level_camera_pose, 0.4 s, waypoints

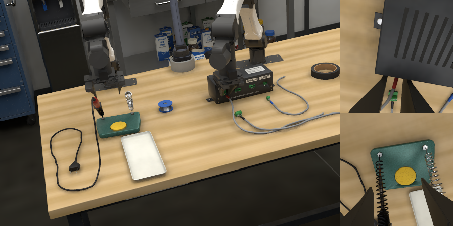R -300 722 1524, 0 100 -2, 99 1 17, 75. L 92 798 1582, 0 100 -2, 96 1 27, 24. Camera 849, -6 47 88, 99 12 0
R425681631500600498599501517075 L523699645500600498596501527024

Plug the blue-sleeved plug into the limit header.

L523695643499600497596501528024
